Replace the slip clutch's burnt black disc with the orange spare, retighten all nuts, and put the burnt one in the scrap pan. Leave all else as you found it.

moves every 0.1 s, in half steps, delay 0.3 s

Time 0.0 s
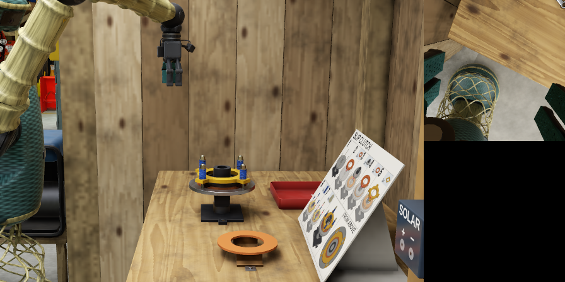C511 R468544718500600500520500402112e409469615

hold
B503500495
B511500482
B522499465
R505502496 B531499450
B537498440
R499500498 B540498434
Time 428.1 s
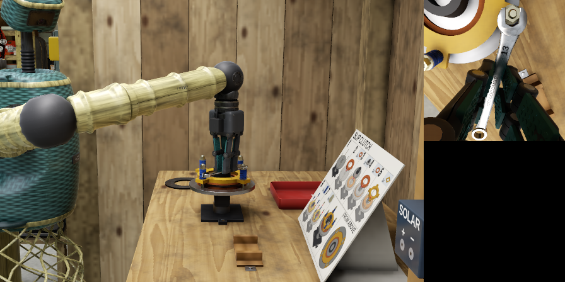C511 R511587602501600498573498431014e416546532

R490496522503526500500
hold
hold
R493496522503522500500
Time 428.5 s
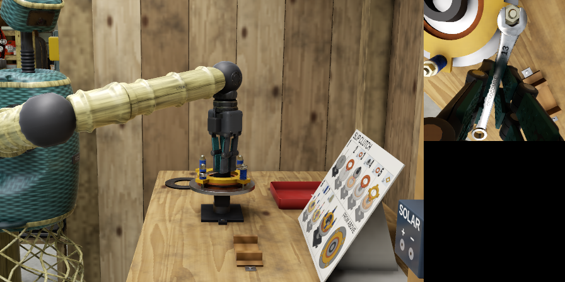C511 R510587603500600499567499425014e416546532

R490496525503532500500
R488496526e503504500
R490496525504526502500
hold
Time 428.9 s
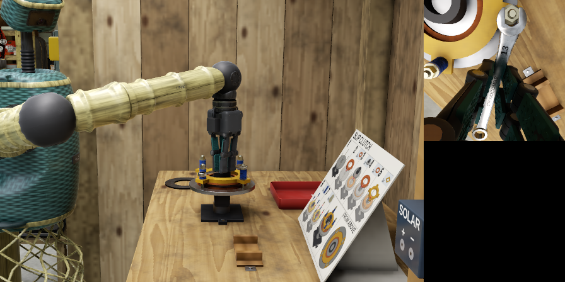C511 R510587604501600498565498424014e415545532

hold
R496496520503508503500
R501496513503494503500
R508496506503488503500
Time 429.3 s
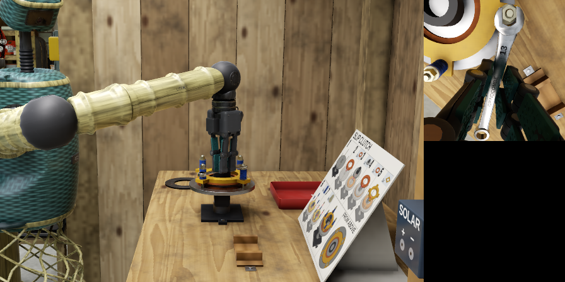C511 R510587604501600498562498422016e417545533

R511496501504484502500
R510498502503486500500
R502500499
R498502491
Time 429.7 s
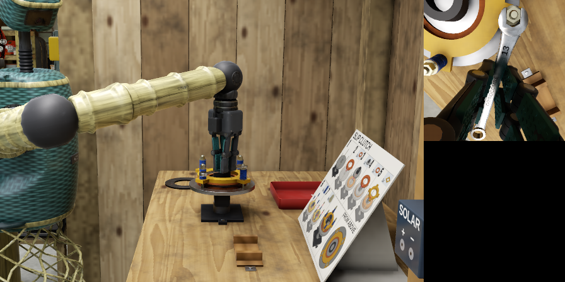C511 R511586604500600499570499429013e418545534

R493502483e482516486
R492500485
hold
R498496501
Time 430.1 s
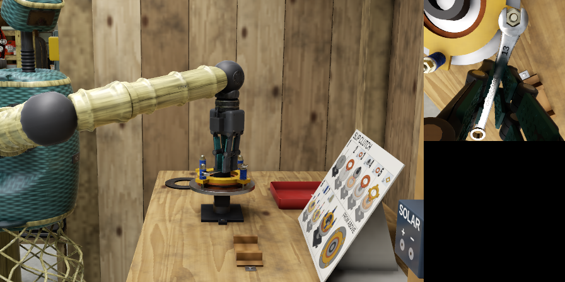C511 R511586603500600499573500432013e416546532

hold
hold
R501500502
R497494497
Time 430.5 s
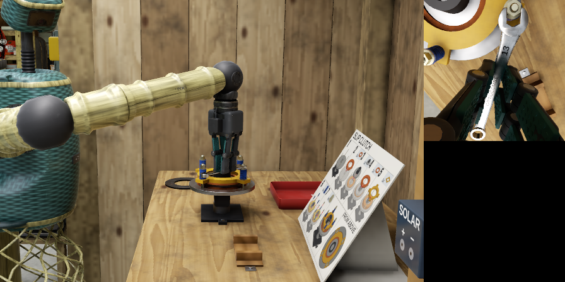C511 R510586601500600500573500432013e414547531

R492484488
R491474484500488500500
R498468491500468500500
R504472502500442500500e507496505
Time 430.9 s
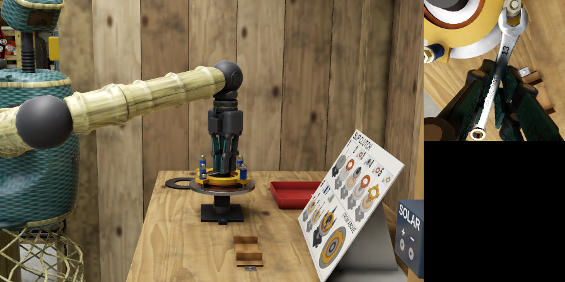C511 R510586600500600500573500432013e414547531

R508482506500418500500e514504507
R508494506500404500500e512510505
R510500505500398500500e512510505
R509502508499400498500e512510505
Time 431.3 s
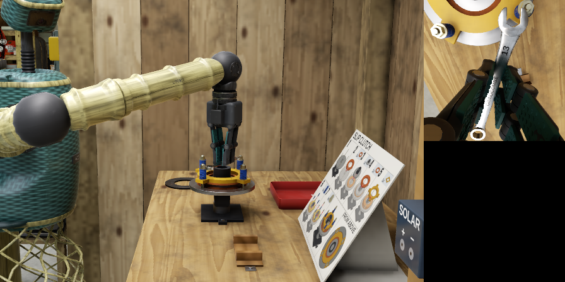C511 R510580599500600500591500458013e413546531

R509504508499404498500e511510504
R507508505500418500500e507510502
R505510503500440500500e507512502
R503508503500464500500e503508500
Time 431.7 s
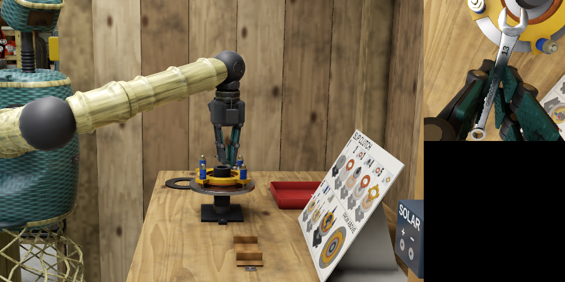C511 R512580600500600500595500531013e416548532

R500504503500484500500
hold
hold
hold
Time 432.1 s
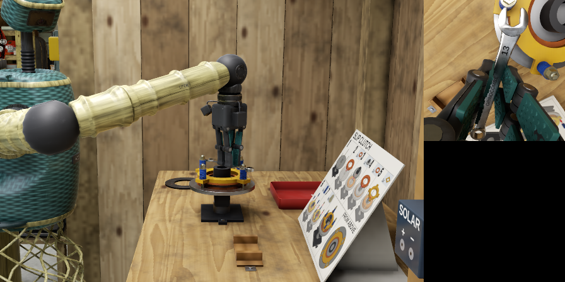C511 R513582600500600500576500565013e417550532

R500512500
R497522500
R494522502
R490512506
R487504509
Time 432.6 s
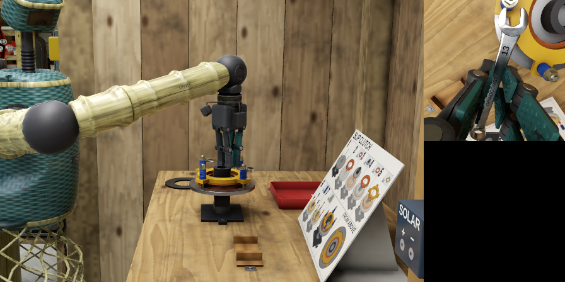C511 R513583600500600500576500566013e417550532

R487500509
R492498507
hold
hold
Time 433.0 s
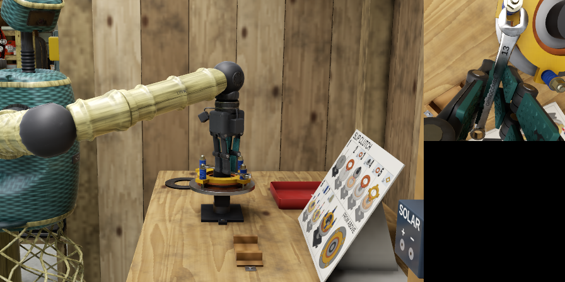C511 R511587601500600500576500565013e416551531

R507498496
R519498488
R516500491
hold
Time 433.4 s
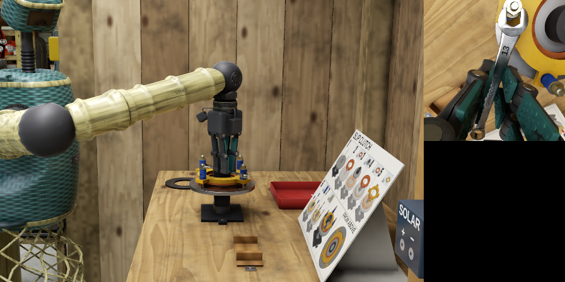C511 R510587602500600500576500565013e415551531

hold
hold
R500490500e504504502
R502480499
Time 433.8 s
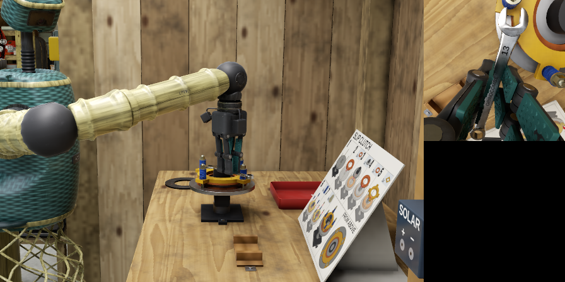C511 R513587600500600500576500565013e416551531

R502478499
R500480500
R501488502
hold
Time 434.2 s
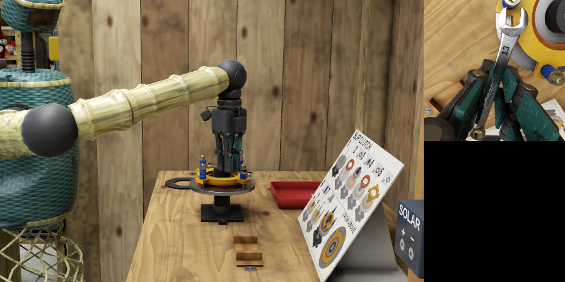C511 R513585600500600500576500566013e417551532

hold
hold
R497510503500498500500
R495522504
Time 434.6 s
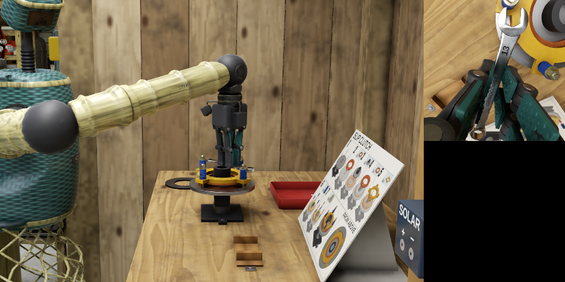C511 R513582600500600500576500565013e417550532

R494522505
R491512508
R487504509
R487500509
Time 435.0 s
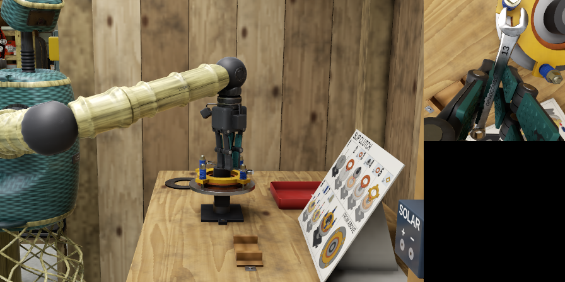C511 R513585600500600500575500566013e416551532

R492498507
hold
hold
R504498499
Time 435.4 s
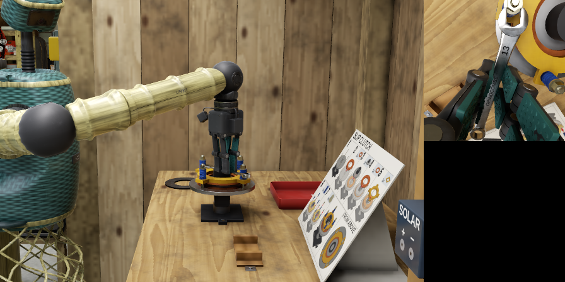C511 R511587601501600500576499565013e415551531

R513498494e510506505
R515498492
hold
hold
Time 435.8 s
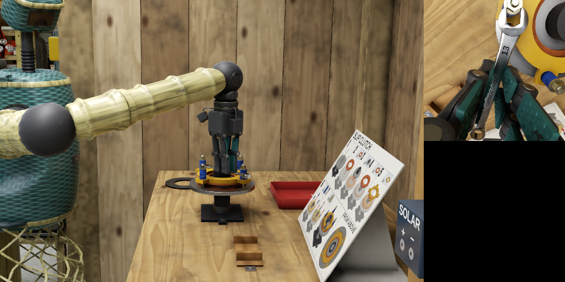C511 R511587601500600500575500566013e416551531

hold
hold
R500492500
R503482500
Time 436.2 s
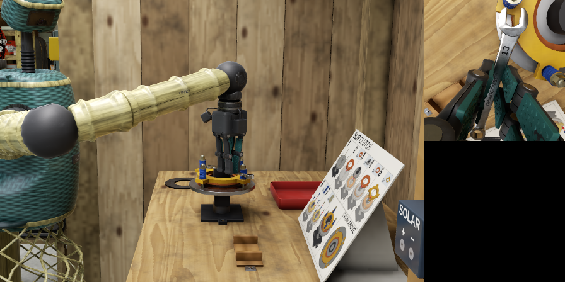C511 R513587600500600500575500566013e417552531

R503478500
R503480500
hold
R500496500
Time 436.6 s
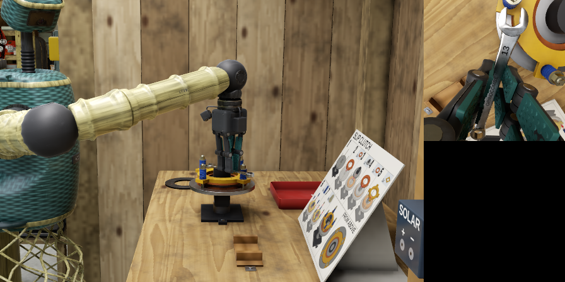C511 R513585600500600501575500566013e417551532

hold
hold
R498510504
R495522507
